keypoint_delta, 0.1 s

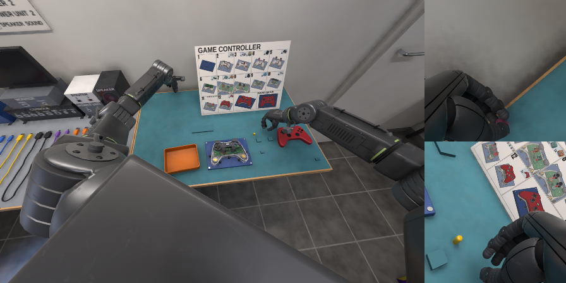R 247 514 384, 0 100 0, -60 0 80, 9, tips 12 28 104, 20 50 105, 6 50 105, -8 33 56, -18 33 50. L -208 532 657, 0 100 0, 12 0 -99, 2, tips 13 -32 104, 20 -45 105, 5 -48 105, -8 -34 53, -18 -33 49. Base. Head 29 59. Camera 566, 0 86 52, 100 0 0

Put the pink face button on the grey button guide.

R500500500503500496497500503t500500500i500500500m500500500r500500500l500500500 L526466469500500505501500496t500498500i500501500m500501500r500500500l499500501 B500500500
